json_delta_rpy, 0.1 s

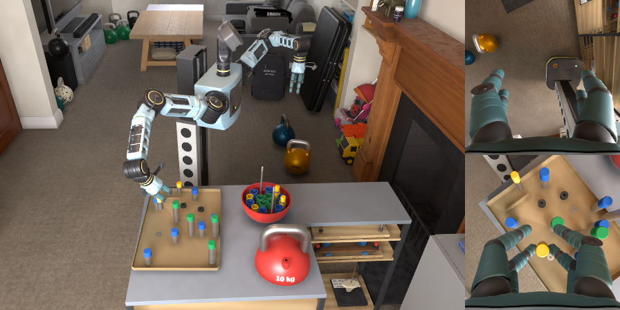R -5 -600 153, 15 47 -87, 95 -31 0, 32, tips 19 -24 131, 19 24 131, -19 16 132, -19 -17 132. L 366 271 306, 0 0 -100, 0 -100 0, 112, tips 19 66 131, 19 -66 131, -19 -66 131, -19 66 131. Base. Camera 601 -1674 1158, -24 80 -56, 95 30 2

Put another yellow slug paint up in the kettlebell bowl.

{"right": {"position": {"x": 20.8, "y": -5.1, "z": 3.5}, "rotation": {"roll": 0.1, "pitch": -0.2, "yaw": -1.7}}}
